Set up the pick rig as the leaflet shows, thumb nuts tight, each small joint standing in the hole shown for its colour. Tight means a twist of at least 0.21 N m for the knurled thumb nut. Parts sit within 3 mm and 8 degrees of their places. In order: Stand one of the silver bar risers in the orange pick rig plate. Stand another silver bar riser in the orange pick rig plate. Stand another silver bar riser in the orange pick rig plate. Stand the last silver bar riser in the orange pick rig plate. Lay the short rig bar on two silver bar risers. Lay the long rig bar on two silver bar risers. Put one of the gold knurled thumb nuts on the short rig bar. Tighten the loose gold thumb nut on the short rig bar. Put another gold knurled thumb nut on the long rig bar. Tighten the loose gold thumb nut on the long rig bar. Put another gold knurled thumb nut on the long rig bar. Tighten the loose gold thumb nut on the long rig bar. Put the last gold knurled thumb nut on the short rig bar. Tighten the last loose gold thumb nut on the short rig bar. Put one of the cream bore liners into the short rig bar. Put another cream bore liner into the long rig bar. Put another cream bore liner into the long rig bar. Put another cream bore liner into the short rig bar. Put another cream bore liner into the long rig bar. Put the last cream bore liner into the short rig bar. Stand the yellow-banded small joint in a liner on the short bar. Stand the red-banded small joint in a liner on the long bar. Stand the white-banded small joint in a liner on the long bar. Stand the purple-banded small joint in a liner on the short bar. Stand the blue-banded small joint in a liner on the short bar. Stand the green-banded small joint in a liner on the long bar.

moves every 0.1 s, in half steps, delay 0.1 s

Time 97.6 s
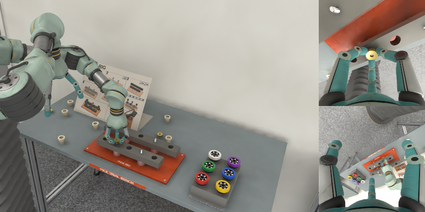C531 R422632469500600500502500600142t500418647i571541647m429541647e423591401 L464720533500600500580500440023t500520646i517490646m483490646e410636571

L496498496500652500500
L497498494500652500500
L497498494500652500500
L497498494500650500500
L496498496499650501500
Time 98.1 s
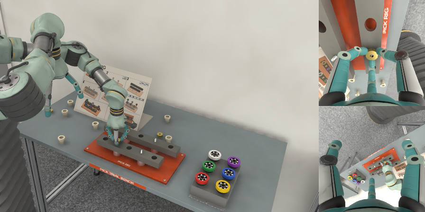C531 R422632469500600500502500600142t500418647i571541647m429541647e423591401 L464720533500600500480500402024t500520645i517490646m483490646e412631570

L496498496499650501500t500492497i488508494m513506494
L497498497499652501500t500497499i496503498m505502498
L497498497500634500500t500501500i501500500m499500500
L497498497500552500500t500502500i502499500m499499500
L497498497500454500500t500503500i503499500m498498500
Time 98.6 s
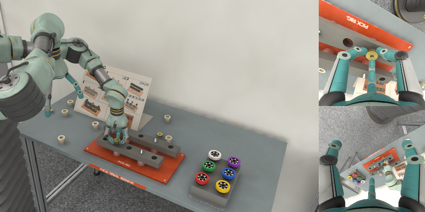C531 R422632469500600500502500600142t500418647i571541647m429541647e423591401 L464720532500600500404500471026t500521646i518489646m481490646e414627569

L497498497500380500500t500504500i504498500m498498500
L497498497500354500500m498498500
L496498498500350500500
L497496500500350500500t500502500i502499500m498499500
L496496498500350500500i502499500
